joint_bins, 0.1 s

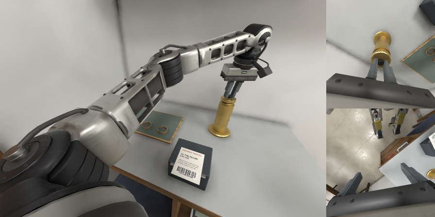R joints 123 41 -73 108 -51 115 -100, 306 -152 302, 0 0 -100, 0 100 0, 110. L joints 107 25 -90 51 -94 103 -105, 599 258 198, 13 16 -98, -78 62 -1, 17. Torso joints 388. Base. Head 52 29. Camera 97 71 387, 54 68 -49, 78 -62 0

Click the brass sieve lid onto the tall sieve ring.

128 128 128 128 128 128 128 255 127 129 128 129 128 127 129 20 128 128 128 128 128 128
